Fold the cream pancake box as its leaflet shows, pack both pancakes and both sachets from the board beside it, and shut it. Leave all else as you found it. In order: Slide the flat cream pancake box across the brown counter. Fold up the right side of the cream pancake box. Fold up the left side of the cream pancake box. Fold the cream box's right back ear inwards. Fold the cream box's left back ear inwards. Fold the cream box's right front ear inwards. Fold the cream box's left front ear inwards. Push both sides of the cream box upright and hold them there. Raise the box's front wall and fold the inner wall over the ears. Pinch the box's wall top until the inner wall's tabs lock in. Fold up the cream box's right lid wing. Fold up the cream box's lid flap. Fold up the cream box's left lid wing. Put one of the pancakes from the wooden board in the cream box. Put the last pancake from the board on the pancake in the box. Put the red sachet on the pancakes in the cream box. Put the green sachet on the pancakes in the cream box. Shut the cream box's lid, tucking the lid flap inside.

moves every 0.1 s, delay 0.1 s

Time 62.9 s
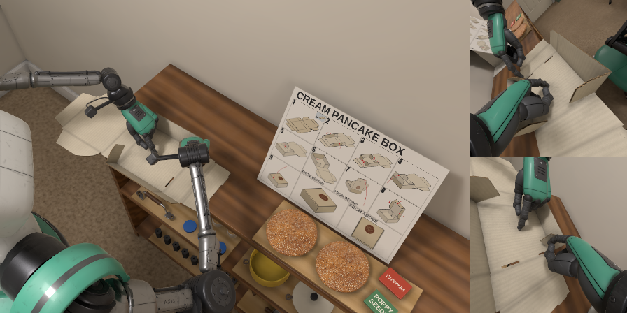C556 R463787439500600500489500599000t533578594i530609621m505540564r490538559l478537555e480752333 L426793461491599506419489558000t533422594i529389621m505460564r490462559l478463555e338719448

R497507517 Li499502501
R500508517i500502500
R501507513
Li499501500
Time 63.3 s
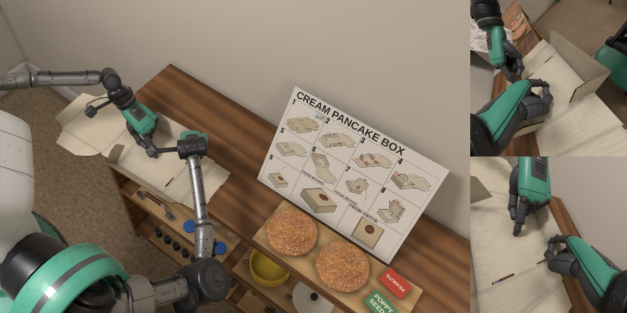C556 R463789445500600500489500599000t533578594i530610621m505540564r490538559l478537555e478751338 L426793461491599506419489558000t533422594i529389622m505460564r490462559l478463555e338719448

Ri499502499
R501501501i499503499 Li499502500
Li499504501
Ri499502499
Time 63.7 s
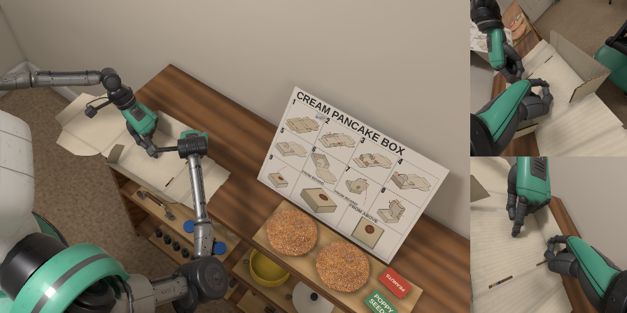C556 R463790446500600500489500599000t533578594i529610622m505540564r490538559l478537555e477751339 L426794461491599506419489558000t533422594i529389621m505460564r490462559l478463555e338719448

R501498495i499501499
R501493485
R504491478
R508492476 Li499504502
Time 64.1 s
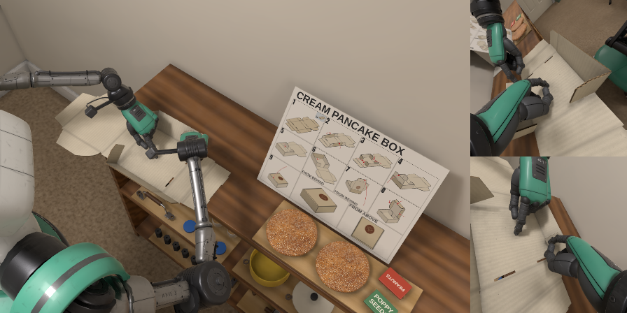C556 R463787440500600500489500599000t533578594i529611621m505540564r490538559l478537555e480752334 L426794461491599506419489558000t533422594i529389621m505460564r490462559l478463555e338719449

R513495478i500499500
R517498481 Li499505502
R518498486
R518496491
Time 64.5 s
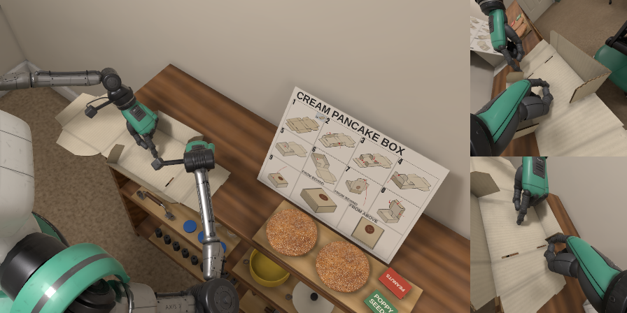C556 R469786432500600500489500599000t533578594i528610621m505540564r490538559l478537555e483752327 L426794461491599506419489558000t533422594i529390621m505460564r490462559l478463555e338719449

R515486495
R510470497
R505468499
R502483500
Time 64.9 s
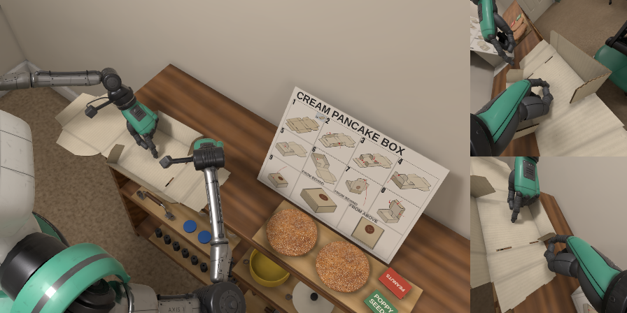C556 R474776430500600500489500599000t533578594i528610621m505540564r490538559l478537555e487748325 L426793461491599506419489558000t533422594i529390621m505460564r490462559l478463555e338719448

hold
hold
R518507503500494500500
R535513504500487500500
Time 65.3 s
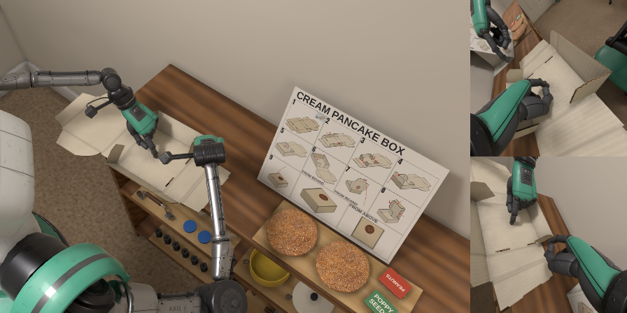C556 R477776430500600500485500599000t533578594i529610621m505540564r490538559l478537555e488747325 L426794461491599506419489558000t533422594i529390621m505460564r490462559l478463555e338719449

R544516505500484500500
R542517505500484500500
R535519504500487500500
R526522502500490500500
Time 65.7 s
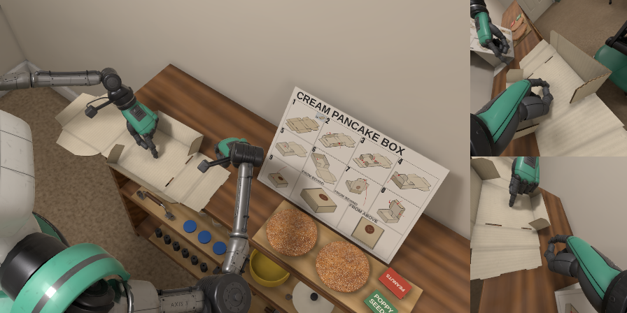C556 R492782432500600500466500594000t533578594i528610621m505540564r490538559l478537555e489744328 L426793461491599506419489558000t533422594i529390621m505460564r490462559l478463555e338719448

R515524501500494500500
R506523500
R501520499
R499515499
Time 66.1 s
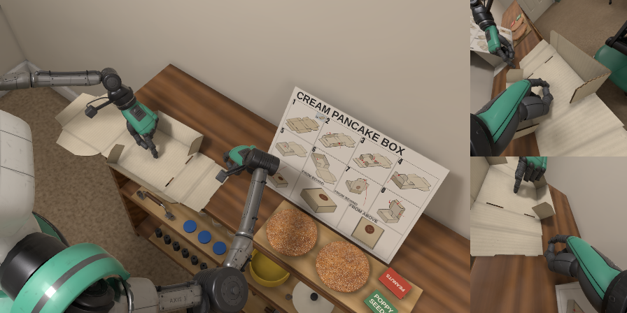C556 R498793432500600500459500591000t533578594i528610621m505540564r490538559l478537555e487745331 L426793461491599506419489558000t533422594i529390621m505460564r490462559l478463555e338719449

R497508496
R495503492 Li498505502
R495500490i500499501
R496501491
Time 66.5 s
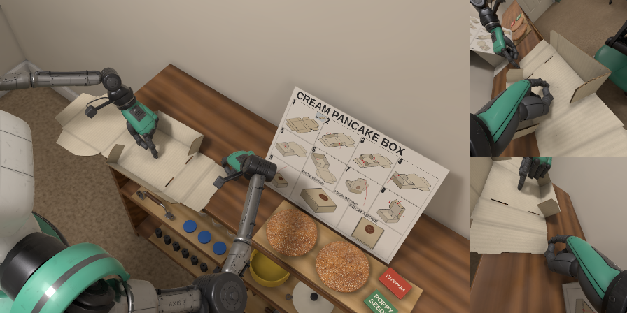C556 R496794429500600500459500591000t533578594i528612620m505540564r490538559l478537555e487747327 L426793461491599506419489558000t533422594i529390621m505460564r490462559l478463555e338719449

R498501492
R498501492i502496502
R498496495i502495502
R498489499i502496502e506494498 Li499506502
